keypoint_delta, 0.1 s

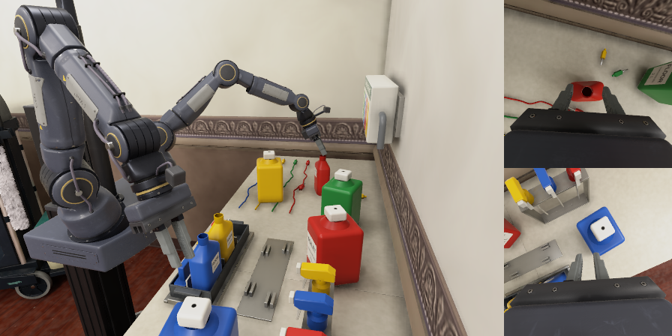R -142 341 466, 30 93 -23, -60 0 -80, 20. L 281 401 1241, 46 89 -6, -13 0 -99, 56. Base. Camera 593, -2 35 94, 100 4 0

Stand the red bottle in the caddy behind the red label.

R500500500 L500502500501499501501499501 B500500500
